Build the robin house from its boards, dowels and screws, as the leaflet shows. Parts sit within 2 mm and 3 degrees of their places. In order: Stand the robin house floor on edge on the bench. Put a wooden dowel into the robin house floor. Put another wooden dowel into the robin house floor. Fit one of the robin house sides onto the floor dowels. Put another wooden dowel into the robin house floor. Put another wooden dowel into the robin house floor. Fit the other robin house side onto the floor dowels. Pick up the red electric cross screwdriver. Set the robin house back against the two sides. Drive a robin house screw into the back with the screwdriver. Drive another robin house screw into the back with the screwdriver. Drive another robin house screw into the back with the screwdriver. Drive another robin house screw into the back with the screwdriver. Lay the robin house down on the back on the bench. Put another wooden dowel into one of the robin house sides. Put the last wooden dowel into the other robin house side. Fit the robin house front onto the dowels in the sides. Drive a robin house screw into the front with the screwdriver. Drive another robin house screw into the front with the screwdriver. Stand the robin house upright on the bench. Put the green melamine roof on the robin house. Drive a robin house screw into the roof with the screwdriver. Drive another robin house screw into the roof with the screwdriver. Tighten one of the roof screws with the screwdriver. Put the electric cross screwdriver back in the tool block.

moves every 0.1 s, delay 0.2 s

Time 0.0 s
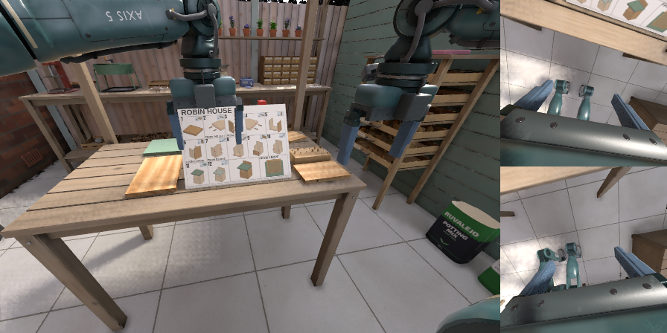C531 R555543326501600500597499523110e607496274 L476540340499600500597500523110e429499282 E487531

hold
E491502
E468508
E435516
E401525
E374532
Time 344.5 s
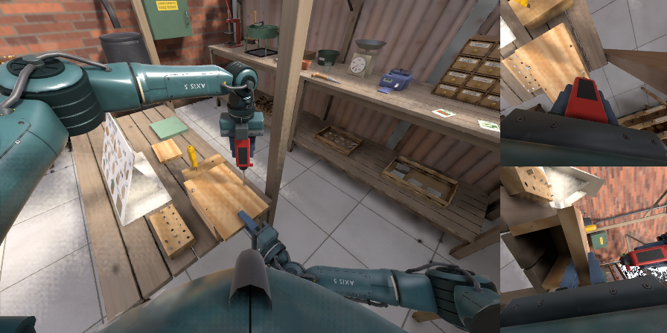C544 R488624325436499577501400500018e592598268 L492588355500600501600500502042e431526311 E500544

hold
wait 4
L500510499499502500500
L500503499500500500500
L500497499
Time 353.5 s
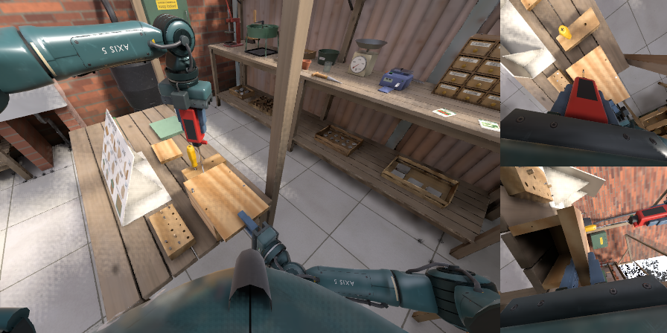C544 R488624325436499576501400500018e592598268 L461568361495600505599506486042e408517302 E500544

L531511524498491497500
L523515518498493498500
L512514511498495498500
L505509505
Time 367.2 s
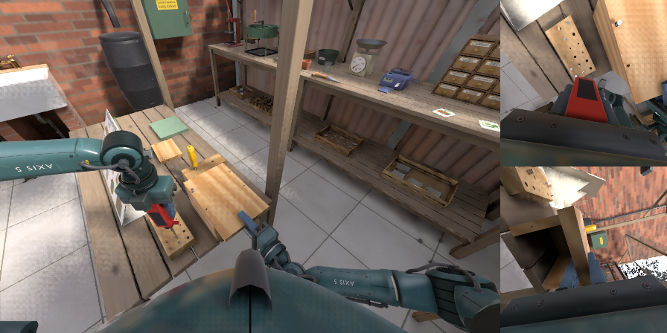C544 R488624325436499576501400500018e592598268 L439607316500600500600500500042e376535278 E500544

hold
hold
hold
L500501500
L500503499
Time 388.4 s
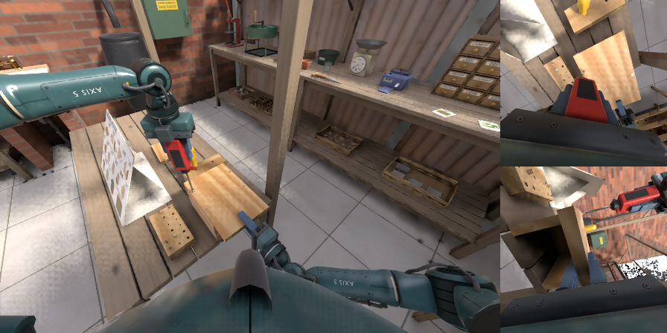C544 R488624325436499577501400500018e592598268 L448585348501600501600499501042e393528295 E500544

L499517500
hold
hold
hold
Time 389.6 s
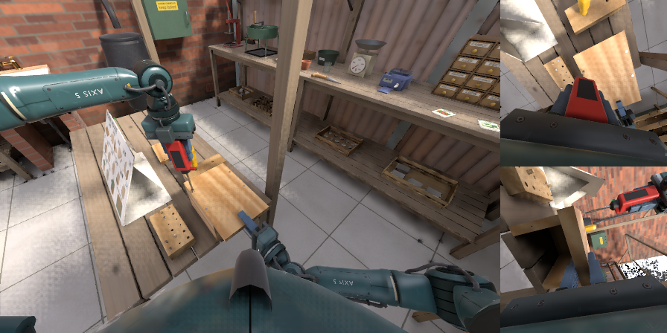C544 R488624325436499577501400500018e592598268 L448585349500600501600500501042e393528296 E500544

L498516500
hold
L498516499
L499516499
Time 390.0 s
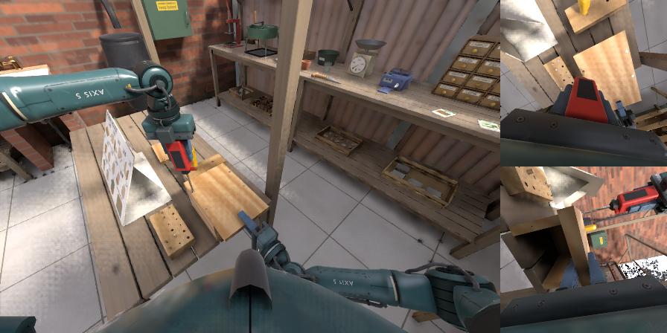C544 R488624325436499577501400500018e592598268 L448586349500600501600500501042e393528296 E500544

L499516500
L499516500
hold
L499516499
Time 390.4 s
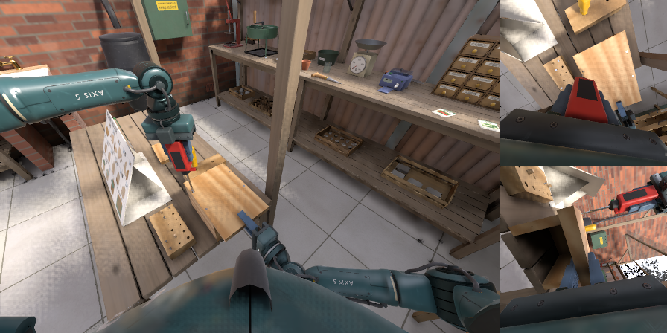C544 R488624325436499577501400500018e592598268 L448586349500600501600500502042e393528296 E500544

L498516500
L498516500
L498516500
L499516499
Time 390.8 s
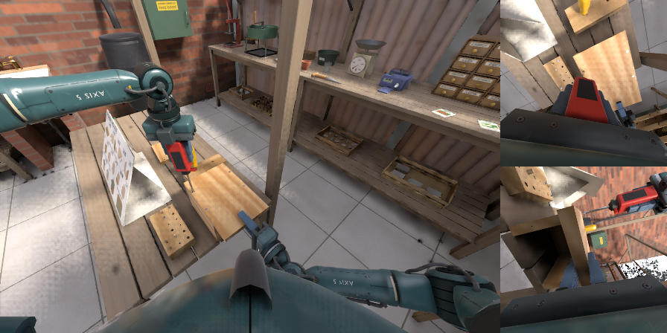C544 R488624325436499577501400500018e592598268 L448586349500600501600500502042e393529296 E500544

L499516499
L499517500
hold
hold
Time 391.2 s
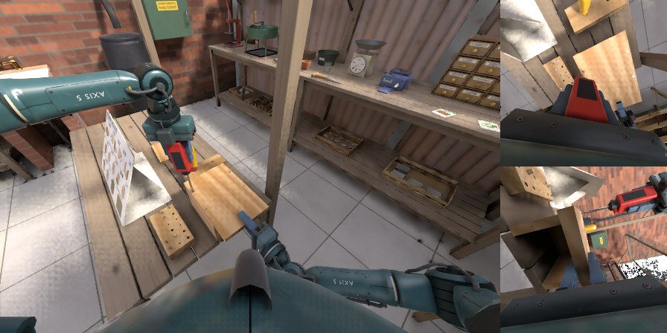C544 R488624325436499577501400500018e592598268 L448587349500600501600500502042e393529296 E500544

hold
hold
L499516499
L499516499
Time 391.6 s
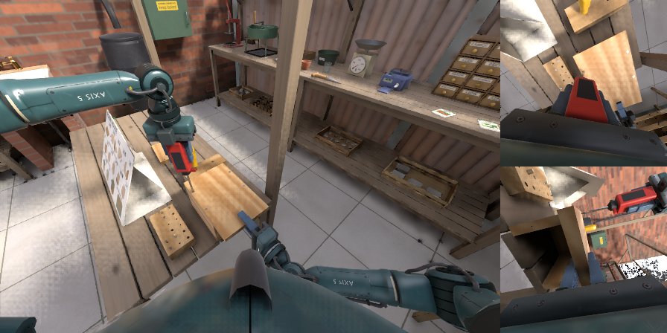C544 R488624325436499577501400500018e592598268 L448587349500600501600500502042e393529296 E500544

hold
L498517500
hold
hold
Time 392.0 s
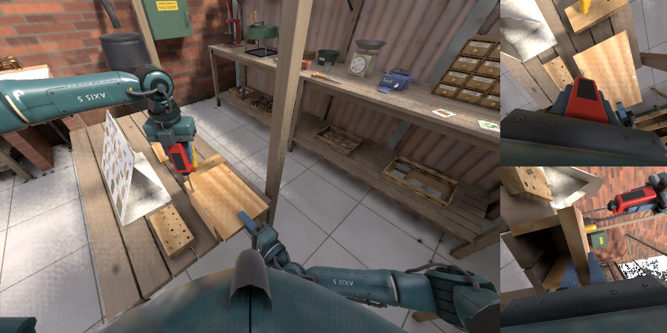C544 R488624325436499577501400500018e592598268 L448587349500600501600500502042e393529296 E500544

hold
L499516499
L499517499
hold
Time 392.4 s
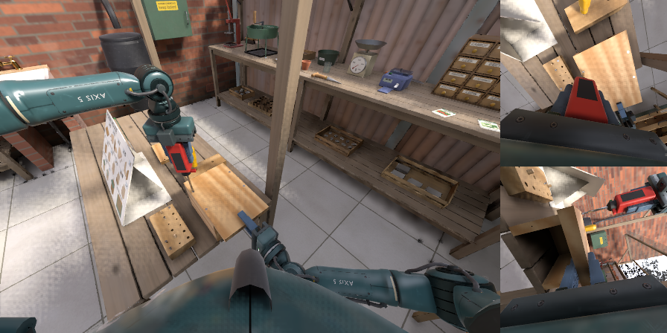C544 R488624325436499577501400500018e592598268 L448587349500600501600500502042e393529296 E500544

hold
hold
L499517500
hold
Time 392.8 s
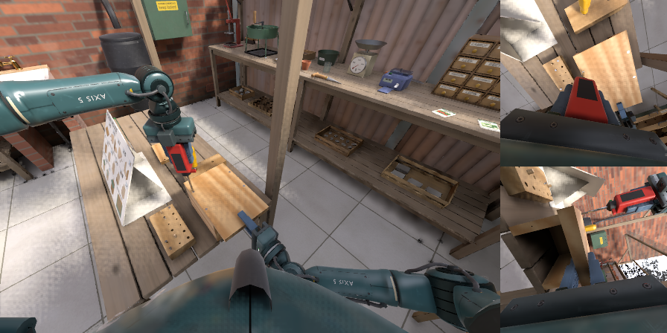C544 R488624325436499577501400500018e592598268 L448588349500600501600500502042e393529296 E500544

hold
hold
L499517499
hold
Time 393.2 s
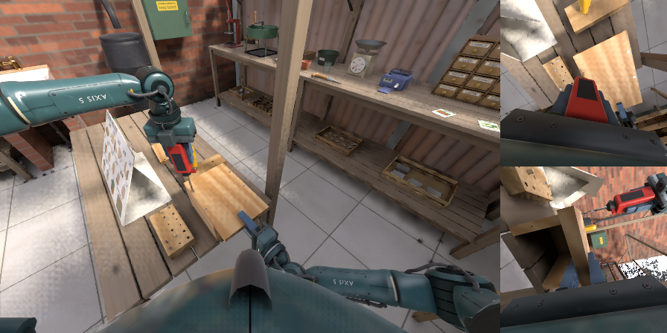C544 R488624325436499577501400500018e592598268 L448588349500600501600500502042e393529296 E500544

hold
hold
L499517500
hold
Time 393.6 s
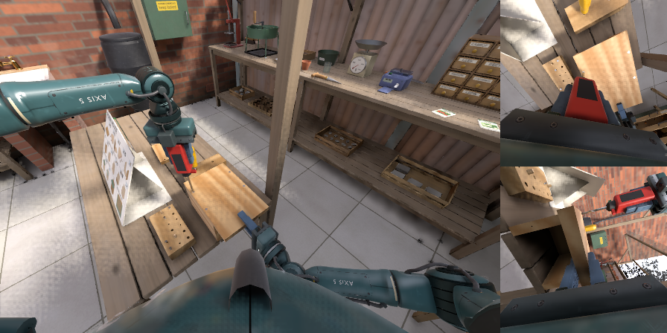C544 R488624325436499577501400500018e592598268 L448588349500600501600500503042e393529296 E500544

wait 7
L499510499499501500500
L500503500500500500500
L500498500
L500494500
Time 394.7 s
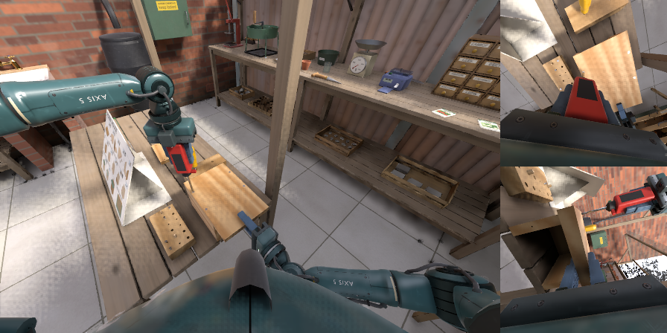C544 R488624325436499577501400500018e592598268 L448588348500600501600500503042e393529296 E500544

L500486500
L499480498
L491481490
L481486480
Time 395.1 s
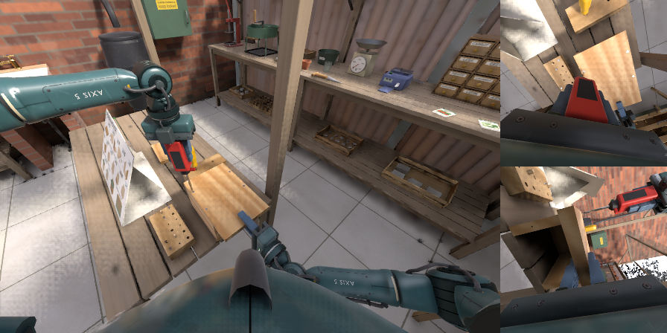C544 R488624325436499576501400500018e593598268 L448585348500600500600500502042e393528295 E500544

L472492472
L468496467
L466499465499501500500
L465499464
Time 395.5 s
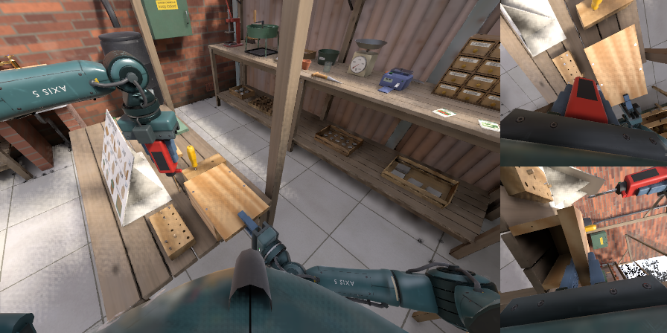C544 R488624325435499576501400500018e593598268 L439580339500600501600500502042e385527288 E500544

L465499464
L465499463
L464499463
L464499463
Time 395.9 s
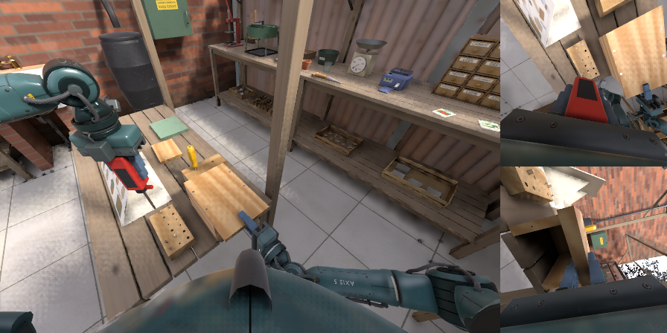C544 R488624325435499576501400500018e592598268 L424580324500600501600500501042e373530272 E500544

L465499463499501500500
L464499463
L468499467
L472500472
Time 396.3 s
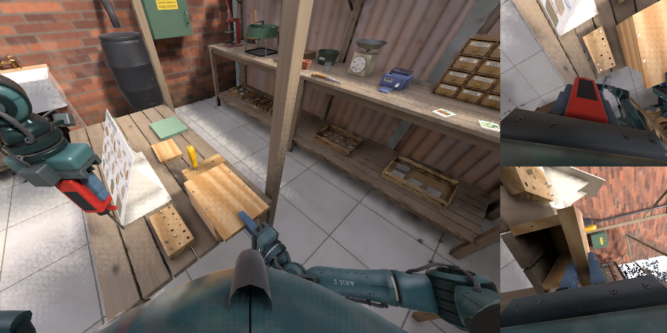C544 R488624325435499576501400500018e592598268 L409580308500600500600500501042e364535251 E500544

L480500480
L488499488
L495499495
hold
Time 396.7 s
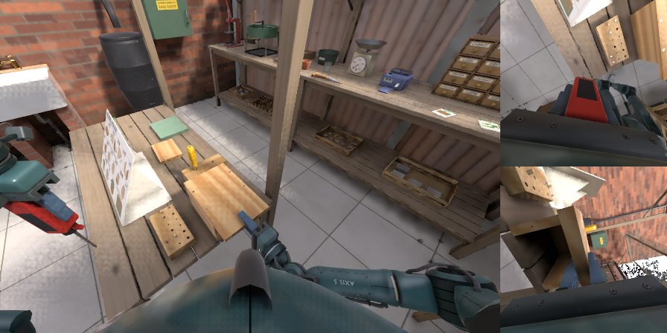C544 R488624325436499576501400500018e592598268 L399580298500600500600500501042e362539233 E500544

L500499500
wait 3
L500500500
L499500500
hold
hold
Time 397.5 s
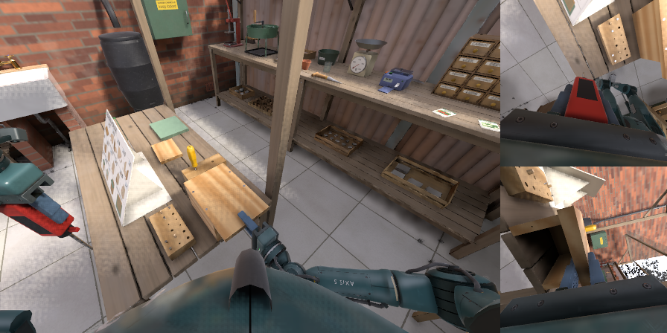C544 R488624325436499576501400500018e592598268 L398580297500600500600500501042e362540232 E500544

hold
R500494501498500498500
R501487503497501497500
R502478506493501494500
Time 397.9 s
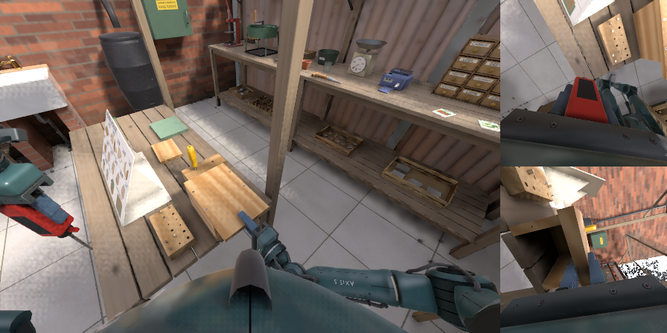C544 R488624325436500576501400500018e592598268 L397580297500600500600500501042e362540231 E500544

R503470509490502491500e510480522
R501465512487502490500e506469537
R499466514487501489500e500462544
R497467516486501489500e494459544
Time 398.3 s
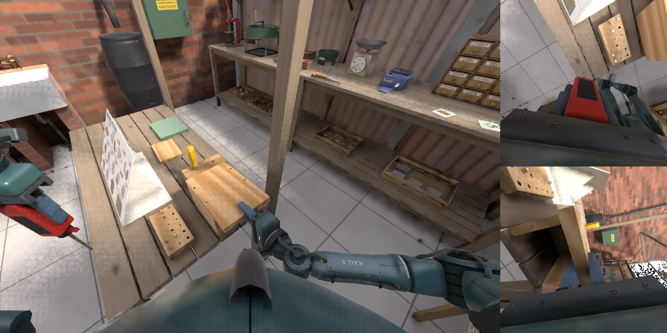C544 R489614327438518576489402515018e596593273 L397580297500600500600500501042e362540231 E500544

R496468518485502489500e486457542
R494468522483503488500e480454541
R492468526481504486500e472451539
R490470530480504486500e466452534
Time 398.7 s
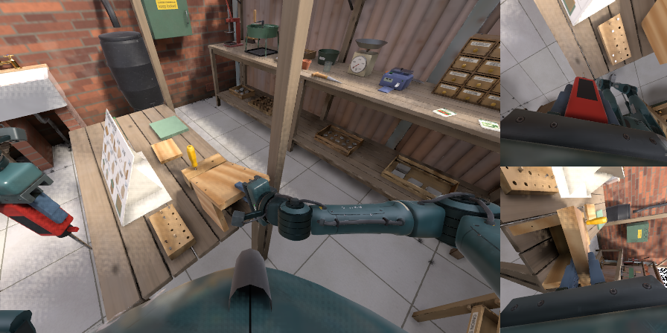C544 R487601334446548569470412538018e594574292 L397580297500600500600500501042e362540231 E500544

R488472531480505487500e460456528
R487474532480506488500e454464522
R486475532481507490500e449471517
R487480529482510492500
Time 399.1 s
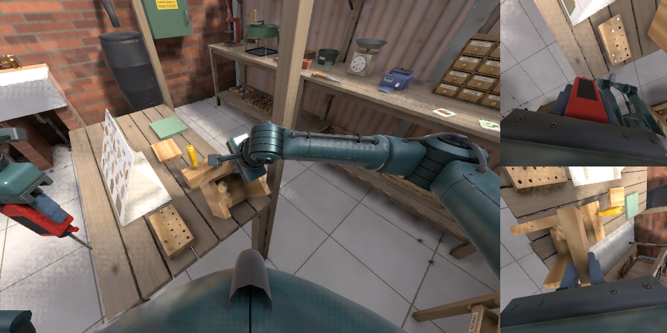C544 R483591346467581549454441566018e579553307 L397580297500600499600500501042e363540231 E500544

R492485520485514496500
R495487511488518500500
R500490503490523503500
R502492498491527505500
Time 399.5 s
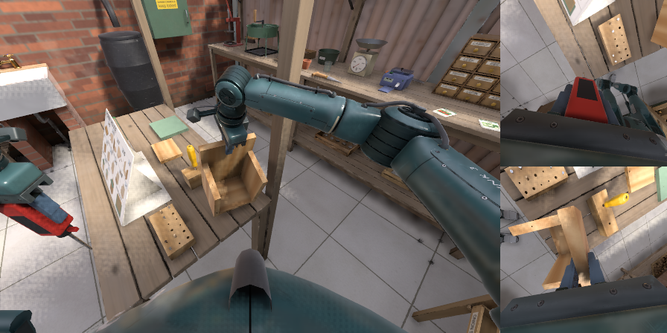C544 R479584357484595528461468586018e558543312 L398580297500600499600500501042e363540231 E500544

R503494495492528505500
R502495494492529505500
R503496493492529505500e498494501
R502497493493529505500e498493500 Le500502499
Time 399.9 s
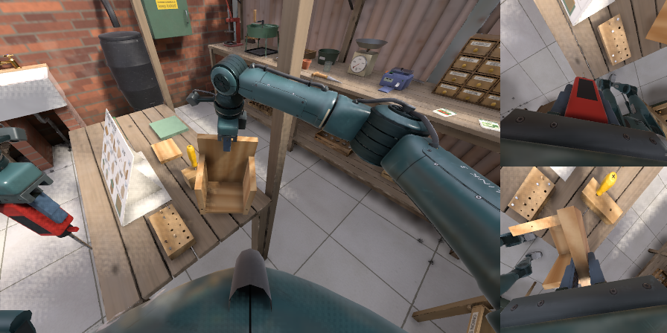C544 R479582356487597521499479598018e553542312 L397580297500600499600500501042e363540231 E500544

R503497494494529504500e499497501
R503499493493529504500e498503501
R502497494493530505500e499500501
R502499493494530505500
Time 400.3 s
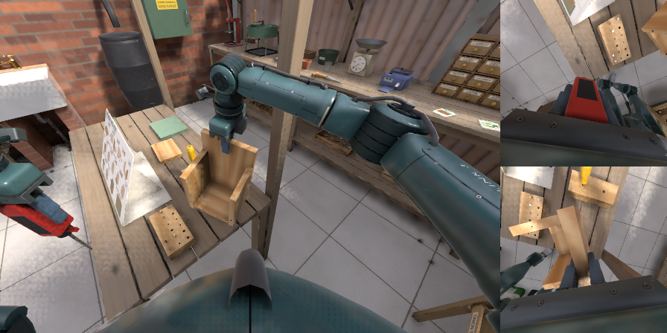C544 R480583354490598516542490590018e552541312 L397579297500600499600500501042e363540231 E500544

R503500493495530504500
R503500494495530505500
R502500494495530505500
R502500494495531505500
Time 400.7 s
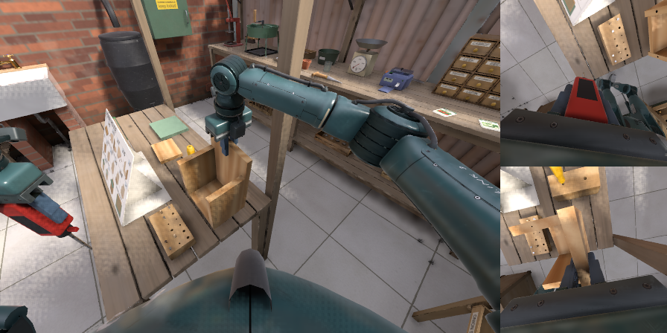C544 R481584352491599512577499563018e553543312 L397580297500600499600500501042e363540231 E500544

R502501494496530505500
R502501494496530506500
R502501494497530506500
R502502494496530507500e507505500
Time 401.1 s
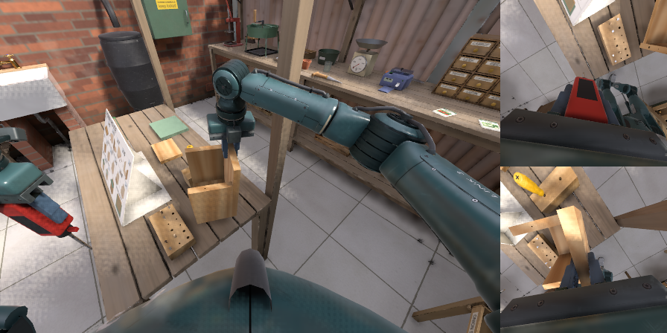C544 R482586350491599511597507523018e554546312 L397580297500600499600500501042e363540231 E500544

R501504494497531507500
R502504495497530507500
R502507494497529507500
R503508494498527508500
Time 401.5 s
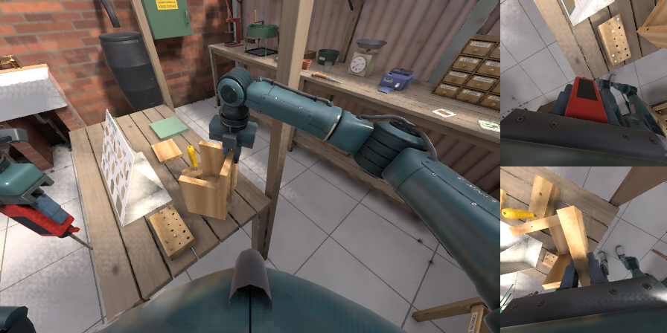C544 R483589347488599511596514477018e557549312 L397580297500600499600500501042e363540231 E500544

R507513491500524510500
R513516487503518512500
R521520482507510514500
R526521479510505515500
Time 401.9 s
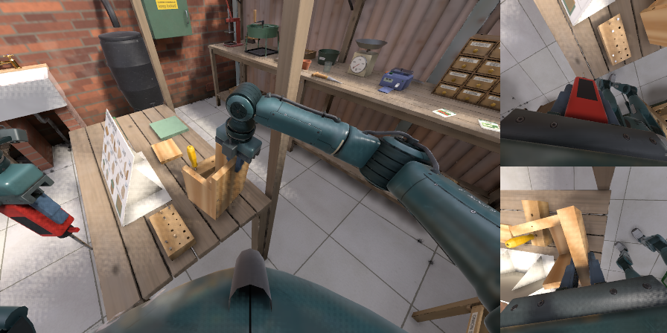C544 R485594344482597515579523443018e562556310 L397580297500600499600500501042e363540231 E500544

R528523477513501516500
R528522476513499516500
R527522476514499517500
R526523476515500517500
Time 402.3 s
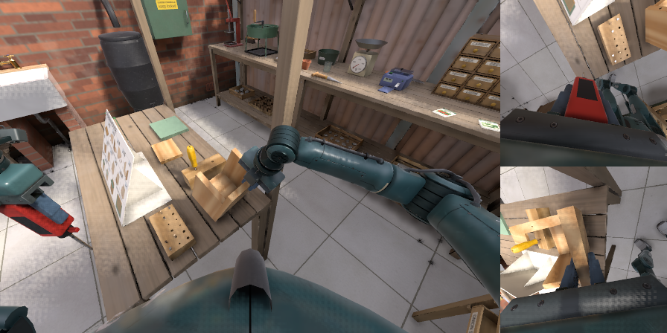C544 R496605336464588530568547444018e584569300 L397580297500600499600500501042e363540231 E500544

R523527479515500517500
R520531482516499518500
R514535488517499519500
R508539492517499519500
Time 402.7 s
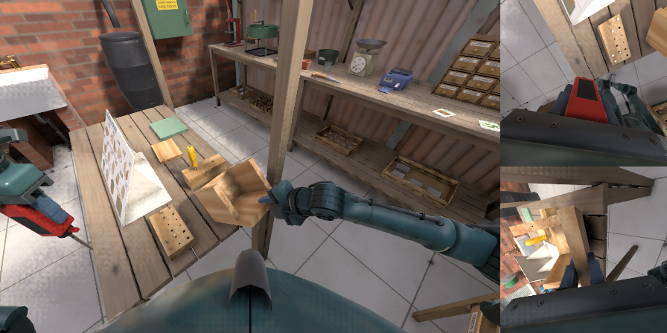C544 R507616327443568547552573456018e606579277 L397580297500600499600500501042e362540231 E500544

R501541496517499519500
R495542499516499518500
R491541502515499517500
R489540506514500516500
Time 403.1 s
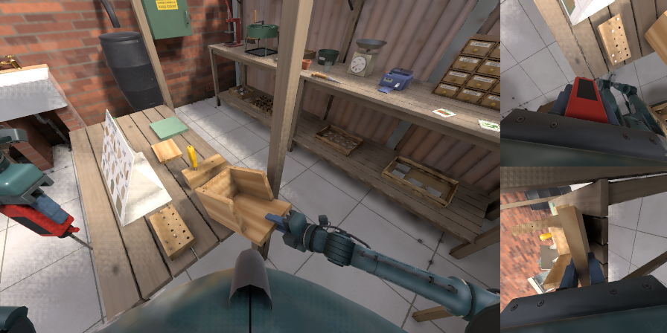C544 R510632325428537559528593476018e610590253 L397580297500600499600500501042e362540231 E500544

R488535508512500514500
R488529508509501511500
R490520505507501508500
R494514503505501505500
